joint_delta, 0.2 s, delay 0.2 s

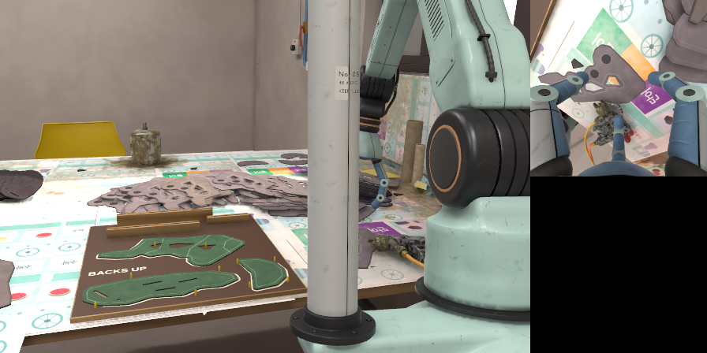R joints 4 20 111 13 44 53, 414 8 93, -6 15 -99, 38 -91 -17, 94, tips 0 -55 147, 47 27 147, -47 27 147. Torso joints 188. Base. Camera -525 344 394, 96 -14 -26, -14 -99 2

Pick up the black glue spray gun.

R541501515477419538501t500500500i500500500m500500500
